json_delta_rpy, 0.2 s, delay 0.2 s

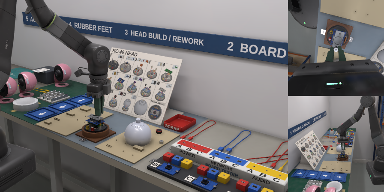R 394 -249 105, -1 0 -100, 99 16 -1, 14. Base. Camera -630 -959 596, 84 43 -33, 45 -89 1

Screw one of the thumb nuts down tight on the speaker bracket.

{"arm": {"position": {"x": -0.1, "y": 0.6, "z": -3.1}, "grip": 0.09}}
